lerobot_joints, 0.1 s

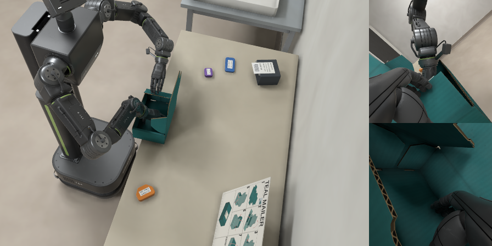R joints 60 31 -104 112 16 -59 74, 412 -1 813, 2 1 -100, 85 53 2, 81, tips 13 -8 103, 18 88 105, 3 90 105, -11 90 102, -24 88 86. L joints 15 54 -31 123 89 -59 -45, 372 122 926, 3 -26 -97, -13 96 -26, 72, tips 12 2 104, 18 -80 105, 4 -85 105, -11 -81 102, -23 -81 89. Torso joints 764. Base. Camera 794 -928 2373, -13 52 -84, 95 32 6
{"right_j1.pos": 60.0, "right_j2.pos": 30.6, "right_j3.pos": -103.8, "right_j4.pos": 112.4, "right_j5.pos": 15.7, "right_j6.pos": -59.0, "right_j7.pos": 73.7, "right_grip.pos": 100, "right_thumb_x.pos": 13.2, "right_thumb_y.pos": -7.8, "right_thumb_z.pos": 102.8, "right_index_x.pos": 17.8, "right_index_y.pos": 88.3, "right_index_z.pos": 104.5, "right_middle_x.pos": 3.4, "right_middle_y.pos": 89.5, "right_middle_z.pos": 105.2, "right_ring_x.pos": -10.6, "right_ring_y.pos": 90.0, "right_ring_z.pos": 102.3, "right_little_x.pos": -23.7, "right_little_y.pos": 87.8, "right_little_z.pos": 85.8, "left_j1.pos": 14.7, "left_j2.pos": 53.9, "left_j3.pos": -31.1, "left_j4.pos": 123.0, "left_j5.pos": 88.6, "left_j6.pos": -58.7, "left_j7.pos": -45.1, "left_grip.pos": 89, "left_thumb_x.pos": 12.2, "left_thumb_y.pos": 2.1, "left_thumb_z.pos": 104.4, "left_index_x.pos": 17.9, "left_index_y.pos": -80.3, "left_index_z.pos": 105.1, "left_middle_x.pos": 3.7, "left_middle_y.pos": -84.5, "left_middle_z.pos": 104.8, "left_ring_x.pos": -10.8, "left_ring_y.pos": -80.8, "left_ring_z.pos": 102.5, "left_little_x.pos": -23.2, "left_little_y.pos": -81.4, "left_little_z.pos": 89.2, "t1.pos": 763.8, "forward.pos": 0.0, "left.pos": 0.0, "turn_left.pos": 0.0}

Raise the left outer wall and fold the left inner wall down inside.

{"right_j1.pos": 60.1, "right_j2.pos": 30.2, "right_j3.pos": -104.2, "right_j4.pos": 111.4, "right_j5.pos": 17.2, "right_j6.pos": -58.4, "right_j7.pos": 73.0, "right_grip.pos": 86, "right_thumb_x.pos": 13.7, "right_thumb_y.pos": -7.1, "right_thumb_z.pos": 103.9, "right_index_x.pos": 17.8, "right_index_y.pos": 89.2, "right_index_z.pos": 104.5, "right_middle_x.pos": 4.6, "right_middle_y.pos": 83.8, "right_middle_z.pos": 107.0, "right_ring_x.pos": -10.6, "right_ring_y.pos": 90.5, "right_ring_z.pos": 102.3, "right_little_x.pos": -23.7, "right_little_y.pos": 87.9, "right_little_z.pos": 85.9, "left_j1.pos": 23.3, "left_j2.pos": 49.7, "left_j3.pos": -38.9, "left_j4.pos": 121.2, "left_j5.pos": 77.6, "left_j6.pos": -68.1, "left_j7.pos": -37.1, "left_grip.pos": 90, "left_thumb_x.pos": 12.3, "left_thumb_y.pos": 2.1, "left_thumb_z.pos": 104.4, "left_index_x.pos": 17.9, "left_index_y.pos": -80.5, "left_index_z.pos": 105.1, "left_middle_x.pos": 2.7, "left_middle_y.pos": -84.5, "left_middle_z.pos": 104.8, "left_ring_x.pos": -10.8, "left_ring_y.pos": -81.0, "left_ring_z.pos": 102.4, "left_little_x.pos": -23.2, "left_little_y.pos": -81.6, "left_little_z.pos": 89.2, "t1.pos": 763.2, "forward.pos": 0.0, "left.pos": 0.0, "turn_left.pos": 0.0}
